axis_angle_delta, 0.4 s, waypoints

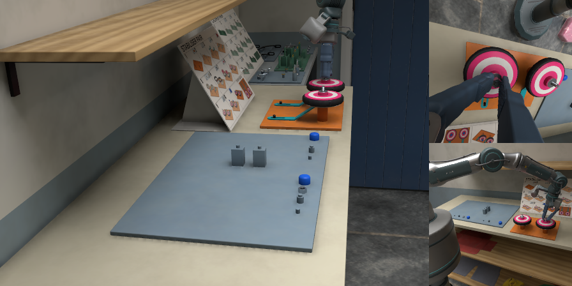R 252 -674 121, 13 22 -97, 45 86 26, 15. Base. Camera 818 1022 536, -10 -93 -34, -99 13 -5

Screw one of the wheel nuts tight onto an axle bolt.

position: 0.4 -0.6 -0.1; rotation: 0.00 0.00 -1.00 57.1; gripper: 0.0
base: 0.0 0.1 0.0
